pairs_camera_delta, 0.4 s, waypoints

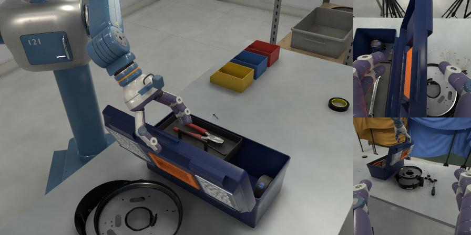R -670 -46 904, 95 25 -17, -29 53 -79, 126, tips 0 -75 146, 12 74 147, -12 74 147. L -14 34 809, 57 80 20, -60 57 -56, 86, tips 0 52 146, 12 -51 147, -12 -51 146. Camera 853, -5 -79 -61

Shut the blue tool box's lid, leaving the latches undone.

R: position x=+0 y=+1 z=+0 rotation rx=+0.0 ry=+0.2 rz=+0.2 | L: position x=+26 y=+11 z=+30 rotation rx=+3.2 ry=+2.0 rz=-2.2 grip=+1 thumb thumb_x=+0 thumb_y=+0 thumb_z=+0 index index_x=+0 index_y=+0 index_z=+0 middle middle_x=+0 middle_y=+0 middle_z=+0
